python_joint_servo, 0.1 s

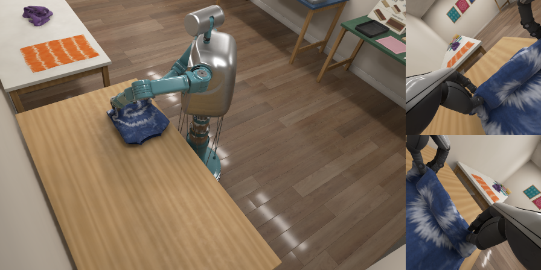R joints 32 -4 -71 97 -19 -115 90, 377 20 121, 9 -6 -99, 86 -50 11, 1, tips 14 41 123, 20 56 125, 3 57 125. L joints 100 32 -142 86 37 3 62, 529 160 121, 7 -8 -99, -64 76 -10, 0, tips 22 -42 123, 23 -58 125, 3 -54 124. Torso joints 402. Base. Camera 35 1504 1504, -3 -67 -75, -99 -9 12
right.servo_j([0.552, -0.063, -1.243, 1.688, -0.339, -2.011, 1.571])
right.gripper.move(0.001)
right.move_thumb(0.014, 0.041, 0.123)
right.move_index(0.020, 0.056, 0.125)
right.move_middle(0.003, 0.057, 0.125)
left.servo_j([1.740, 0.550, -2.487, 1.500, 0.652, 0.051, 1.084])
left.gripper.move(0.000)
left.move_thumb(0.022, -0.042, 0.123)
left.move_index(0.023, -0.058, 0.125)
left.move_middle(0.003, -0.054, 0.124)
torso.move(0.402)
base.move(0.000, 0.000, 0.000)

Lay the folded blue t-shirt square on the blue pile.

right.servo_j([0.566, -0.046, -1.231, 1.687, -0.302, -2.004, 1.578])
right.gripper.move(0.000)
right.move_thumb(0.020, 0.071, 0.108)
right.move_index(0.020, 0.034, 0.114)
right.move_middle(0.004, 0.046, 0.119)
left.servo_j([1.744, 0.505, -2.511, 1.466, 0.668, 0.063, 1.106])
left.move_thumb(0.020, -0.070, 0.108)
left.move_index(0.019, -0.035, 0.114)
left.move_middle(0.004, -0.046, 0.120)
